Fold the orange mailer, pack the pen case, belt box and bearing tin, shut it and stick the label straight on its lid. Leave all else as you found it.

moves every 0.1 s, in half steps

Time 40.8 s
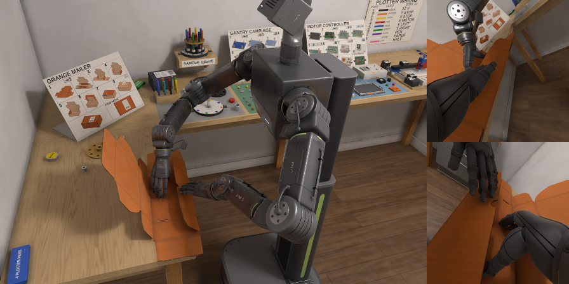C535 R455726497499600499495499400081t512490603i517591603m504593603r490593600l476591584e484671588 L490726477485598511576519437025t547413563i522380581m504371586r484376579l467397571e546660396

Rt501502501i500499501m500498501 Lr497504505
Rt501506501i500497501m500497501
Rt501509503i500495502
Rt501506502i500497501
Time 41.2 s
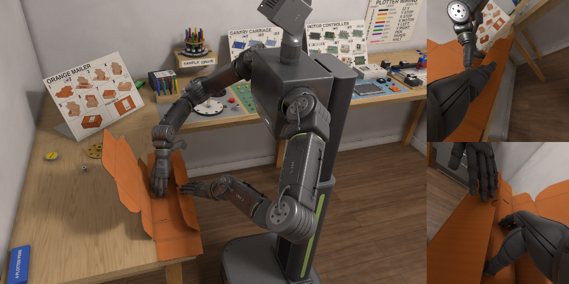C535 R455726497500600499495499400081t512491603i517588604m504593603r490593600l476591584e484671588 L490726477485598511576519437025t547413563i522380581m504371586r484377580l467397571e546660396

Rt501505501 Lr498505505
Rt501503501i501500500m500498502 Lr498505506
Rt501501500i500501499m500498501
Rt501500500 Lr498506506
Rt501499499i500501499m499499501 Lr498505505
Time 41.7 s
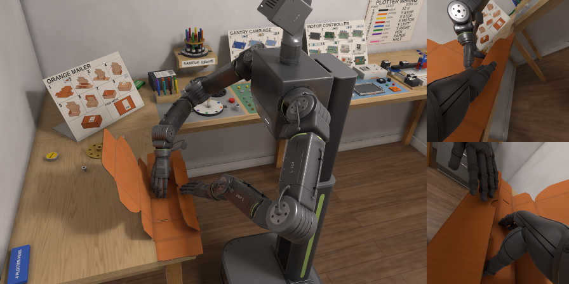C535 R455726497500600499495499400081t512490603i517589603m504593603r490593600l476591584e484671588 L490726477485598511576519437025t547413563i522380581m504371586r484377581l467397571e546660396

Rt501499500i500502500 Lr499505505
Ri500501500 Lr499506506
Rt501504502i500498501m500498502
Rt501507501i500495501m500497501
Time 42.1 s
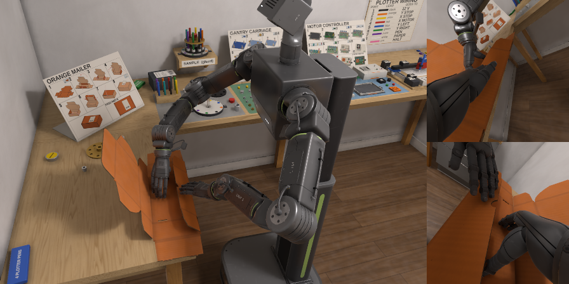C535 R455726497499600499495499400081t512491603i517590604m504593603r490593600l476591584e484671588 L490726477485598511576519438025t547413563i522380581m504371586r485378581l467397571e547660396

Rt501503500i500498500m500498501 L502506500r499506507
Rt501501500i500501500 L516498510500494498500r499506507
Rt501500500m500498501 L537486526502490499500
Rt501504501i500499500 L557482537502488500500
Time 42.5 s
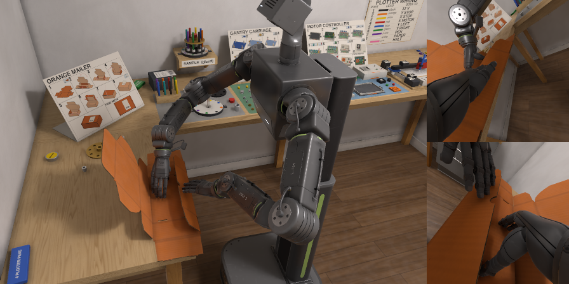C535 R455726497500600499495499400081t512490603i517590604m504593603r490593600l476591584e484671588 L494724479484598512578520440025t547413563i522380581m504371586r484381586l467397571e548661396

Rt501506502m499497502 L566486539503486503500r499505504e529530509
Rt501505501 L571498538503486503500r500504503
Rt501503501m499498501 L572510534503486503500r500502501
Rt501501500i500501500 L567510502500494500500r501495495l500501501
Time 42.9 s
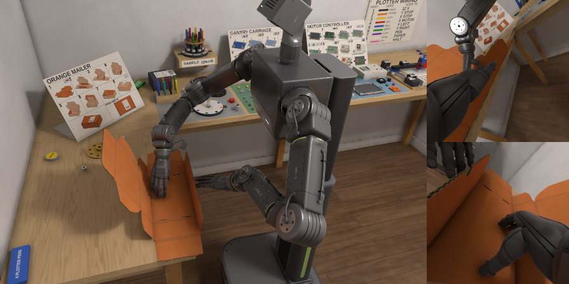C535 R455726497500600499495499400081t512491603i517588604m504593603r490593600l476591584e484671588 L505724486481597512582522447025t547413563i522380581m504371586r484386589l467397571e554667398

Rt501500500i500502500 L562506458499504498500r501494494l500500501
Rt501499500m500499501 L543496418493516494500r501494495
Rt501500500 L528490398490524489500r500497497
Rt501504501i500498500m500497501 L513486390489530487500l500500499
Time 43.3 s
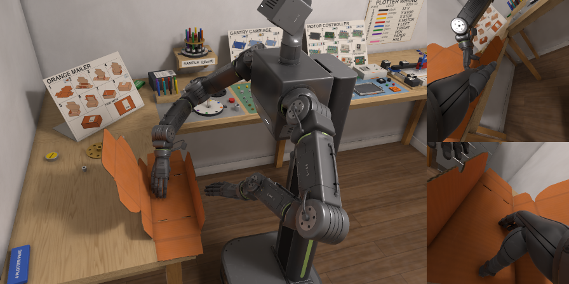C535 R455726497500600499495499400081t512490603i517590604m504593603r490593600l476591584e484671588 L513723472486599510577517438025t547413563i522380581m504371586r485379583l467397572e563656391

L507484388487532486500l500500499
L504484392489532487500
Rt501507502i500498501m499497502 L503484396488530489500l500501500
Rt501512503i500495502m499495502 L502484400490528489500l500501501
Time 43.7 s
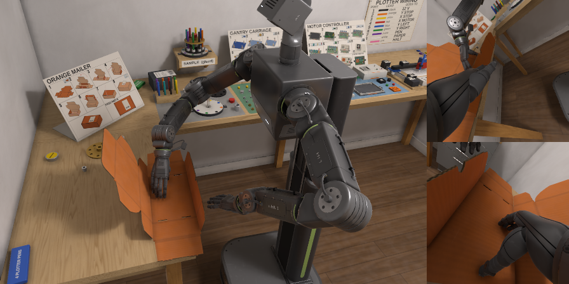C535 R455726497500600499495499400081t512490603i517588604m504593603r490593600l476591584e484671588 L514721453494600504565507424025t547413563i522380581m504371586r485379582l467399575e570639386

Rt501515503i500494502 L502484402488528489500
Rt501511502i500497501 L502486416492526490500l499497496
Rt501506501i500499500m500497501 L501490447496518493500
Rt501503501i500501500
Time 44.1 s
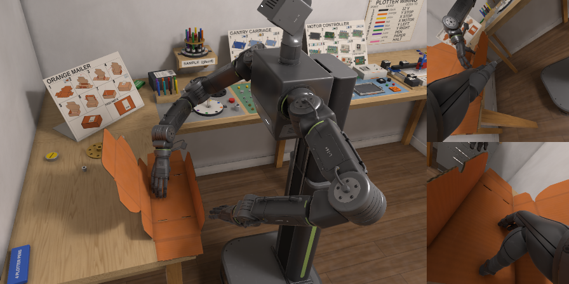C535 R455726497500600499495499400081t512491603i517587604m504593603r490593600l476591584e484671588 L515719440499600500554501416025t547413563i522380581m504371586r485379582l467399574e576633386

Rt501501500i500502499m500498501 L499498496
Rt501500500i500502499
Rt501499500i500503499
Rm499499501 Lt502501500i500500501l500501500
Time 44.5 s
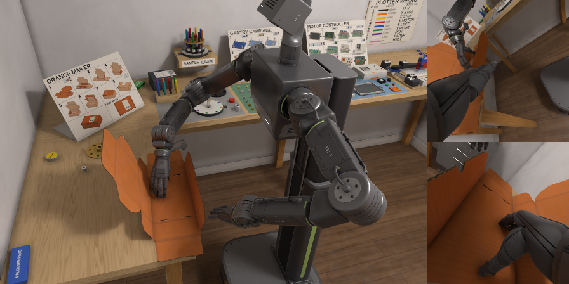C535 R455726497500600499495499400081t512490603i517590603m504592603r490593600l476591584e484671588 L515719439500600500554500416025t547413563i522380581m504371586r485379582l467399574e576632386

Lt516513505i499502503m500502501
Lt525539519i498506506m500506504r501502502l501500499
Lt513568531i496509507m500513505r503506504l503497497
Lt479587530i497508505m500513503r504506504l505495495
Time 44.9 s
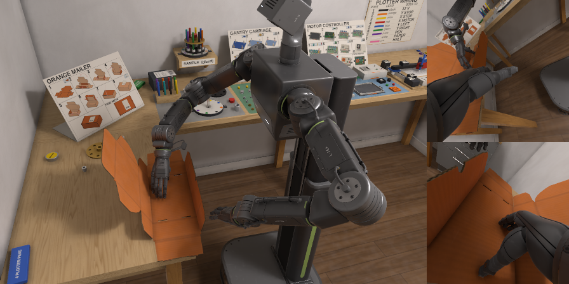C535 R455726497500600499495499400081t512490603i517591603m504592603r490593600l476591584e484671588 L515719439500600500554500416063t569459586i519387588m504381591r487383585l469400575e576632386

Lt444585512i498505503m500512501r503507503l506496495
Lt452556498l504496495
Lt470529490r501503501
Lt488511492
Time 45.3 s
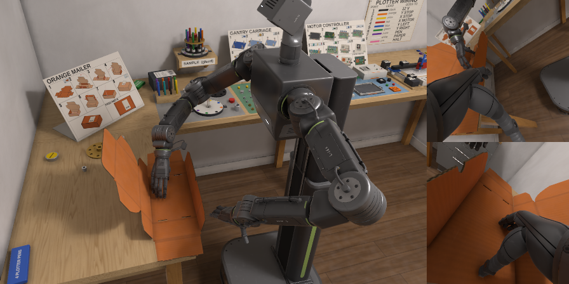C535 R455726497500600499495499400081t512490603i517591603m504592603r490593600l476591584e484671588 L515719439500600500554500416081t517529593i518390590m504390591r489388587l473395570e576632386

Lt496504496
Lt497501497
Rt501499500
hold
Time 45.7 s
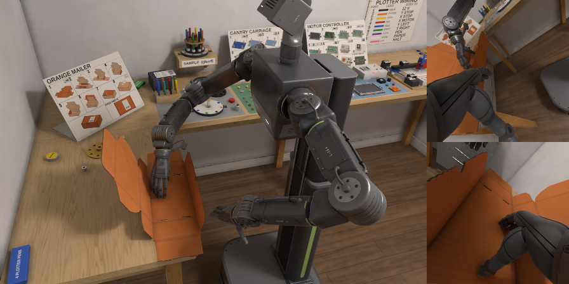C535 R455726497500600499495499400081t512490603i517591603m504592603r490593600l476591584e484671588 L515719439500600500554500416081t513531589i518390590m504390591r489388588l474395569e576632386

hold
Rt501499499
hold
hold
Rt501500500
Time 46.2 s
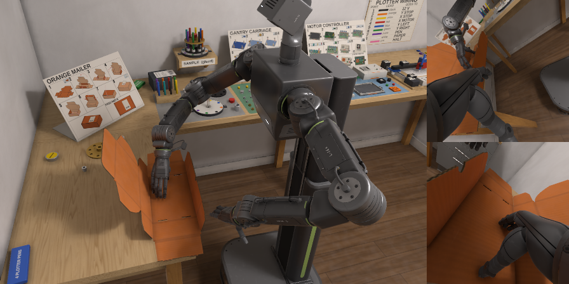C535 R455726497500600499495499400081t512489602i517591603m504592603r490593600l476591584e484671588 L515719439500600500554500416081t513531588i518390590m504390591r489388588l474395569e576632386

Rt501505502i500498501m500498502
Rt501510503i500495502m500497502 Le502500500
Le502500500
Rt501507501i500498500 Le502500500
Rt501504501m499498502 Le500500500
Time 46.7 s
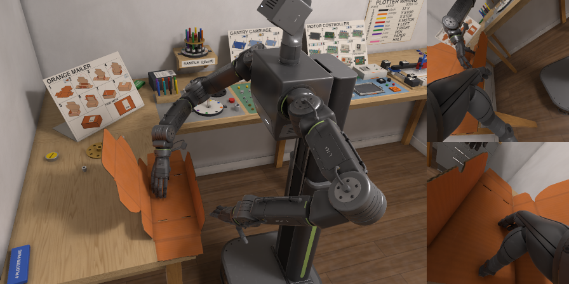C535 R455726497500600499495499400081t512490603i517588604m504593603r490593600l476591584e484671588 L515719439500600500554500416081t513531588i518390590m504390591r489388588l474395569e576632386

Rt501502500i500501499m499498501 Le502500500
Rt501501500 Le500500500
Rt501502501 Le500500500
Rt501505501i500499500m500497501 Le500500500
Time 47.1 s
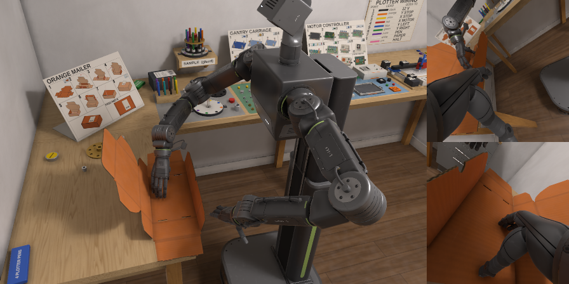C535 R455726497500600499495499400081t512490603i517589603m504593603r490593600l476591584e484671588 L515719439500600500554500416081t513531588i518390590m504390591r489388588l474395569e577633386

Rt501510502i500497501m500496501 Le500500502
Rm500496502 L500498502e531534510
Rt501513503i500496502 Le546554516
Rt501508502i500498501 Le569584528
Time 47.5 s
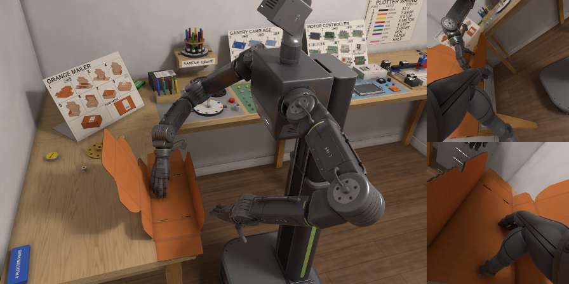C535 R455726497500600499495499400081t512491603i517587604m504593603r490593600l476591584e484671588 L514719441500600500552500415081t513531588i518390590m504390591r489388588l474395569e576633386

Rt501504501i501500500m499497501 Le595606540
Rt501502500i500501499 Le603600542
Rt501501500i500502499m499498501
Rt501500500i500502499
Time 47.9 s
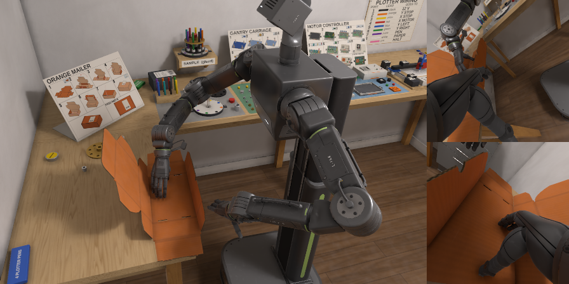C535 R455726497500600499495499400081t512490603i517588604m504593603r490593600l476591584e484671588 L513719445499600503550503414081t513531588i518390590m504390591r489388588l474395569e580646389

Rt501499500i500502499m499499501
Rt501504501i500500501m499498501
Rt501510503i500496502m500496502
Rt501515503i500493502m500495502 L488506514498502500500t500495506i500506505m500505505r500506505l501504505
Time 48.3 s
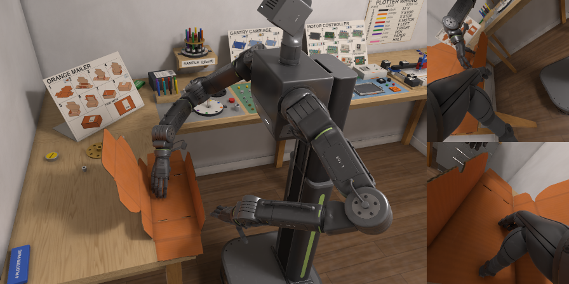C535 R455726497500600499495499400081t512490603i518589604m504593603r490593600l476591584e484671588 L515719439500600500554500416081t513531589i518390590m504390591r489389588l474395569e589648392

Rt501512503i500495501 L477518535498508500500t500490509i500511509m500511509r500512509l502509510
Rt501507502i500499500m500497502 L462518538500512500500t500489509i500512509m500512509r500513509
Rt501504501i500501500 L451506516500514500500i500513508m500513508r500513508l501509509
Rt501502500i500502499m500498501 L444490494500512500500t500495503i500512507m500512507r500511507l501510508
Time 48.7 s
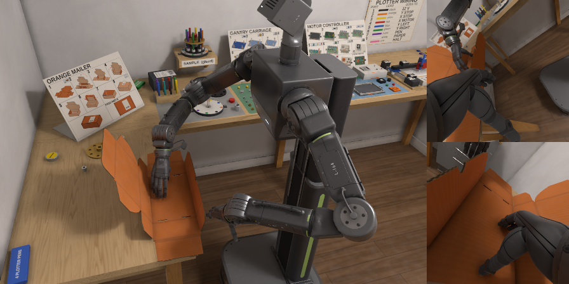C535 R455726497499600499495499400081t512491603i518588604m504593603r490593600l476591584e484671588 L509721444500600500549500413081t513520598i518404600m504404602r490404598l476405581e584658394

Rt501500500i500502499 L440482483500512500500t500497502i500505503m500505503r500504503l500505504
Rt501499500i500502499 L439480489500512500500t500495502i500505502m500504502r500504503l500504503
Rt501499500i500503499m500499501 L437480497500512502500t500494503i500502501l500502502
L436482507500510502500i500502501
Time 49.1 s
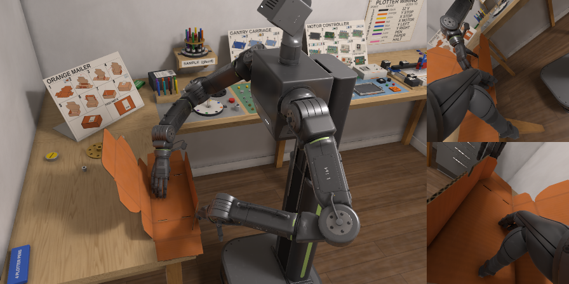C535 R455726497499600499495499400081t512490603i518590603m504592603r490593600l476591584e484671588 L498718442500600500542500409081t513514601i518410604m504409605r490409602l477412586e576665396

Rt501502500i500501500 L436484515500510502500t500487503i499510503m500506501
Ri500499500 L437486521500508500500t500471503i499518504m500511501r500501500
Rm499499501 L438488526500508500500t501464501i499520504m500512501e430524515
Rt501504502i500498501m499498502 L439492530500508500500t500508499i500492498m500496500l499500500e429512511
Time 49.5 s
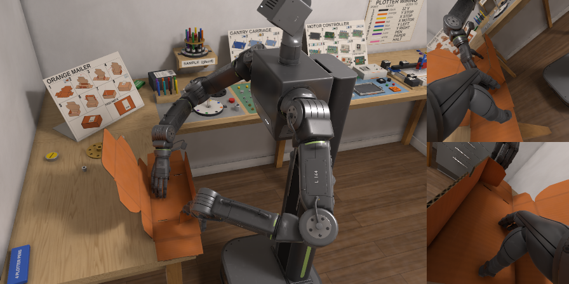C535 R455726497499600499495499400081t512490603i518589603m504593603r490593600l476591584e484671588 L488716445500600500537500407049t513485605i517428608m504420606r490411603l477412586e565671400

Rt501508502i500497501m499496501 L442494533500510500500l499499500e428502509
Rt501513503i500494502m499495502 L451498539500510500500i501485496e435506513
Rt501509502i500497501m499496502 L465500549500510502500m499494499e447508516
Rt501506501i500499500m499497501 L483506558500510502500e460506513
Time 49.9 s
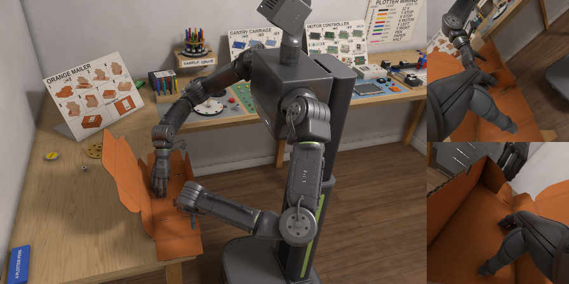C535 R455726497500600499495499400081t512491603i518587604m504593603r490593600l476591584e484671588 L480715452500600500531500405081t513510603i518413605m503410605r490410602l477412586e553672402

Rt501503501i500501500 L503508563500510502500i500497499e475504510
Rt501501500i500502499m499498501 L512510552t500501500m500501500e486504507
Rt501501500i500502499 Li500497499m500501500
Rt501500500i500502499
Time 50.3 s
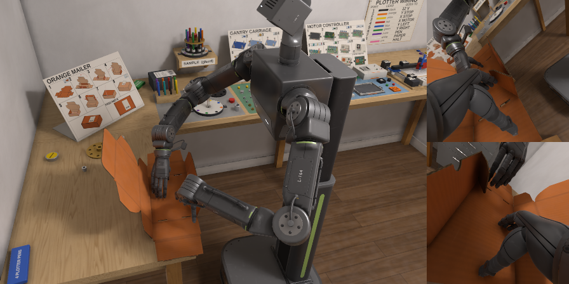C535 R455726497500600499495499400081t512490603i518589603m504593603r490593600l476591584e484671588 L481717460500600499528500404081t513511603i517411604m503410605r490410602l477412586e550673403

Rt501499500 Li501498499
Rt501501500
Rt501506502i500498501m500497502
Rt501511503i500496502m500496502
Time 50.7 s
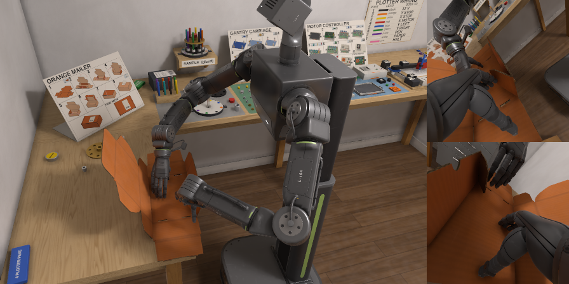C535 R455726497500600499495499400081t512490603i518589604m504593603r490593600l476591584e484671588 L481717460500600500528500404081t513511603i518410603m503410605r490410602l477412586e550673403

Rt501512503i500495502 L501500502i501500500
Rt501510502 L501500504i500501500
Rt501506501i500499500m499497501 Li500503501
Rt501503500i500501499 Li500504501
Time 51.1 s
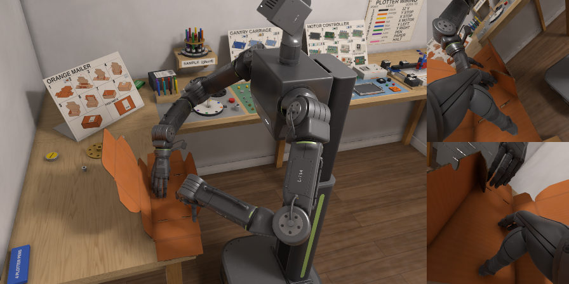C535 R455726497500600499495499400081t512491603i518588604m504593603r490593600l476591584e484671588 L481717460500600500528500404081t513511603i518412604m503410605r490410602l477412586e550673403

Rt501502500i500502499m499498501 Li500505502
Rt501501500 Li500505502
Rt501500500i500502499 Li500505502
Rt501504501i500499500m499497501
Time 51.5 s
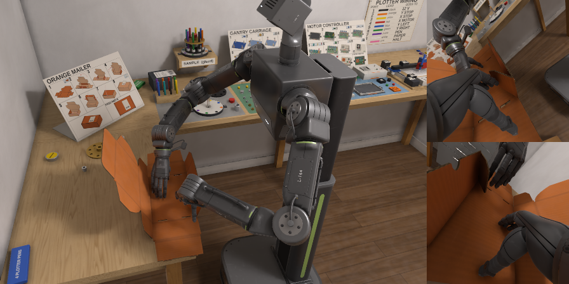C535 R455726497500600499495499400081t512490603i518589603m504593603r490593600l476591584e484671588 L481717460499600500528500404081t513511603i517418606m503410605r490410602l477412586e550673403

Rt501509502i500497501m499496502
Rt501513503i500494502m500495502 L495496486
Rt501516503i500493502m500494502 L486492464500496500500i501499499
Rt501513503i500496502m500494502 L489490444500492500500i501498499
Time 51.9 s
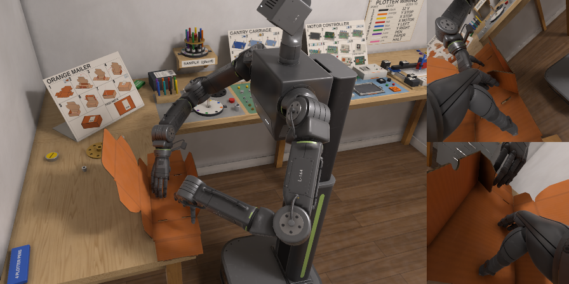C535 R455726497500600499495499400081t512491603i518586604m504593603r490593600l476591584e484671588 L480716457499600500529500404081t513511603i517419606m503410605r490410602l477412586e550673402

Rt501508502i500499501m499496502 L504490435500488500500i501497499
Rt500504501i500501500 L528494439500488500500i500495499
Rt500502500i500502499m499497501 L548500450500488500500i500494499
Rt500501500i500503499m499498501 L532504448501492504500i500495499
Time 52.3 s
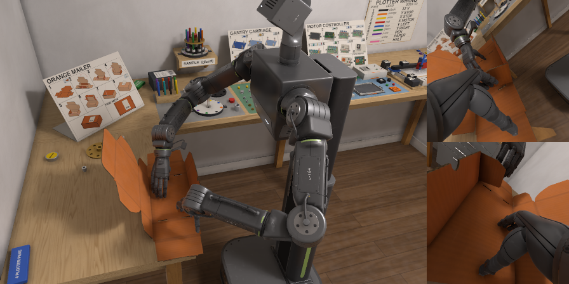C535 R455726497500600499495499400081t512491603i518587605m504593603r490593600l476591584e484671588 L484715447499600500536500407081t513511603i518413605m503410605r490410602l477412586e557667397

Rt501500500i500503499 L489506435501496513500i500497499
Rt501499500i500503499 L450506419501498519500
Rt501498500i500502499m500499501 L429506412502500523500
L423506413502500523500
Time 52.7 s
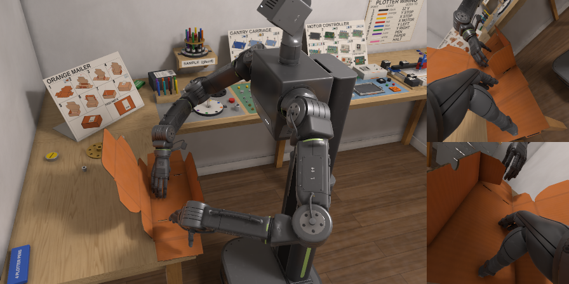C535 R455726497500600499495499400081t512489603i518590604m504592603r490593600l476591584e484671588 L476717433488599502537506407081t513511603i518414605m503410605r490410602l477412586e560665396

L418506416500500523500
Ri500501500 L411508428500500518500
Rt501499499 L401510442500500515500
L393512465500502510500
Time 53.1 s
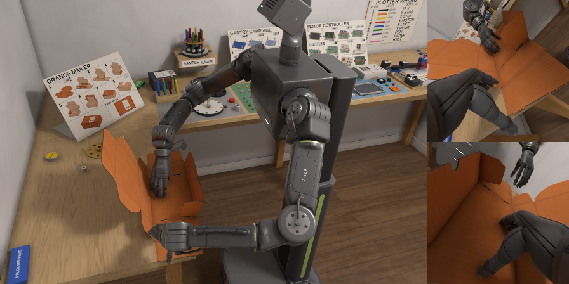C535 R455726497499600498495498400081t512489603i518591603m504592603r490593600l476591584e484671588 L461718421478598503536511407081t513511603i518414605m503410605r490410602l477412586e551669400

L388514486
Rt501499500 L407518516498502501500
Rt501501501i500499500 L439520547
Rt500503501i500498500m499499501 L484510554
